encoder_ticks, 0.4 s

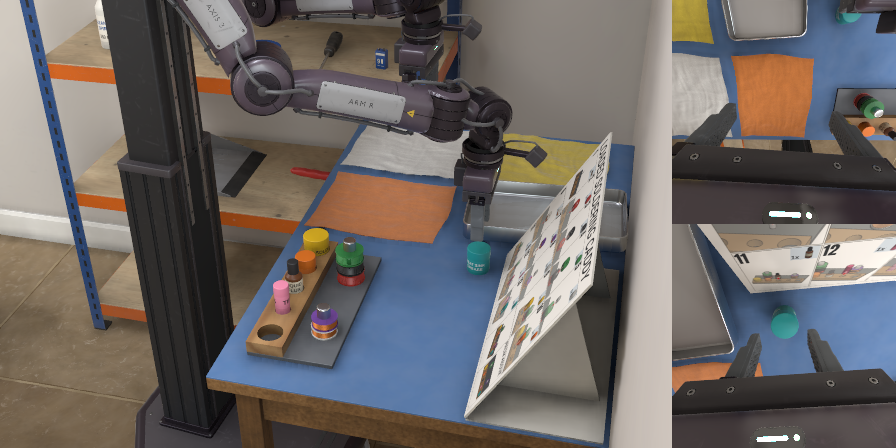R joints 22 -7 -26 56 -16 -78 38, 502 -12 874, 0 -1 -100, 8 -100 1, 54. L joints -12 0 -17 118 -13 -107 29, 360 108 1023, 0 0 -100, 0 -100 0, 110. Torso joints 945. Base. Camera 809 -1360 1755, -33 78 -54, 93 37 -4
2295,1971,1751,2686,1862,1162,2479,54,1909,2044,1856,3394,1897,829,2380,110,945,0,0,2048

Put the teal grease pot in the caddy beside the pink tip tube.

2304,1969,1744,2652,1871,1190,2475,54,1910,2044,1856,3394,1897,829,2379,110,945,0,0,2048
